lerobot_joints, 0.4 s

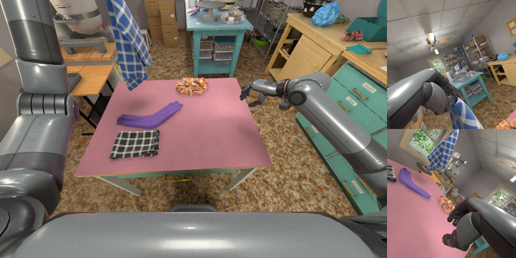R joints 9 64 -6 124 74 -52 -5, 562 -243 305, 23 19 -96, 73 62 30, 30, tips 17 24 124, 26 70 125, 6 70 125, -15 70 121. L joints 66 40 3 82 51 -78 12, 733 270 646, 46 -36 -81, -84 12 -53, 0, tips 16 -47 120, 24 -58 124, 6 -58 123, -13 -55 121. Torso joints 640. Base. Head 0 54. Camera 123 0 700, 58 0 -81, 0 -100 0
{"right_j1.pos": 8.6, "right_j2.pos": 63.9, "right_j3.pos": -5.5, "right_j4.pos": 123.5, "right_j5.pos": 73.5, "right_j6.pos": -52.5, "right_j7.pos": -4.8, "right_grip.pos": 31, "right_thumb_x.pos": 17.0, "right_thumb_y.pos": 23.6, "right_thumb_z.pos": 123.9, "right_index_x.pos": 25.6, "right_index_y.pos": 69.7, "right_index_z.pos": 124.6, "right_middle_x.pos": 5.6, "right_middle_y.pos": 70.1, "right_middle_z.pos": 124.7, "right_ring_x.pos": -14.7, "right_ring_y.pos": 70.4, "right_ring_z.pos": 120.9, "left_j1.pos": 66.2, "left_j2.pos": 39.6, "left_j3.pos": 3.0, "left_j4.pos": 82.0, "left_j5.pos": 50.5, "left_j6.pos": -77.6, "left_j7.pos": 12.4, "left_grip.pos": 0, "left_thumb_x.pos": 15.9, "left_thumb_y.pos": -46.6, "left_thumb_z.pos": 119.6, "left_index_x.pos": 24.5, "left_index_y.pos": -57.5, "left_index_z.pos": 123.8, "left_middle_x.pos": 5.6, "left_middle_y.pos": -57.6, "left_middle_z.pos": 122.8, "left_ring_x.pos": -13.3, "left_ring_y.pos": -54.7, "left_ring_z.pos": 120.6, "t1.pos": 639.6, "forward.pos": 0.0, "left.pos": 0.0, "turn_left.pos": 0.0, "pan.pos": 0.0, "tilt.pos": 54.4}

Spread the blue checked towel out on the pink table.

{"right_j1.pos": 8.5, "right_j2.pos": 63.8, "right_j3.pos": -5.6, "right_j4.pos": 123.5, "right_j5.pos": 73.5, "right_j6.pos": -52.4, "right_j7.pos": -4.9, "right_grip.pos": 31, "right_thumb_x.pos": 17.1, "right_thumb_y.pos": 24.1, "right_thumb_z.pos": 123.5, "right_index_x.pos": 25.9, "right_index_y.pos": 69.7, "right_index_z.pos": 124.6, "right_middle_x.pos": 5.6, "right_middle_y.pos": 70.1, "right_middle_z.pos": 124.7, "right_ring_x.pos": -14.9, "right_ring_y.pos": 70.4, "right_ring_z.pos": 120.9, "left_j1.pos": 64.1, "left_j2.pos": 36.7, "left_j3.pos": 1.4, "left_j4.pos": 93.4, "left_j5.pos": 52.1, "left_j6.pos": -82.7, "left_j7.pos": 20.8, "left_grip.pos": 0, "left_thumb_x.pos": 21.3, "left_thumb_y.pos": -68.5, "left_thumb_z.pos": 107.5, "left_index_x.pos": 23.6, "left_index_y.pos": -41.4, "left_index_z.pos": 117.3, "left_middle_x.pos": 5.6, "left_middle_y.pos": -51.0, "left_middle_z.pos": 119.9, "left_ring_x.pos": -13.3, "left_ring_y.pos": -54.6, "left_ring_z.pos": 120.6, "t1.pos": 640.6, "forward.pos": 0.0, "left.pos": 0.0, "turn_left.pos": 0.0, "pan.pos": 0.0, "tilt.pos": 54.4}
